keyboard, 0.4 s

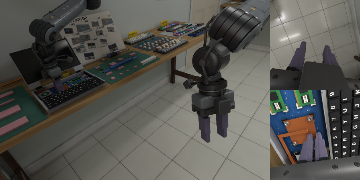R -407 423 693, 0 100 0, 67 0 -74, 8. L 189 378 323, 8 95 -30, -96 0 -27, 41. Base. Camera 446, -5 55 83, 100 8 0

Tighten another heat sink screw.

R> a1 e12 z15
